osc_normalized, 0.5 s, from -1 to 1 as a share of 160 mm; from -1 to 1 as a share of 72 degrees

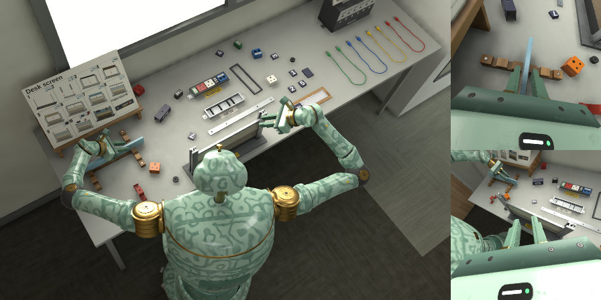R 436 -235 1139, 33 69 -64, 90 -44 -1, 23. L 558 342 815, 33 -71 -63, -91 -42 1, 23. Base. Camera -433 164 2642, 45 -13 -88, -15 -99 8

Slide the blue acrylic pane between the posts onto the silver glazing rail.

[0.000, 0.000, 0.000, 0.000, 0.000, 0.000, 0.57, -0.001, 0.000, -0.036, 0.000, 0.000, 0.000, 0.58, 0.000, 0.000, 0.000]
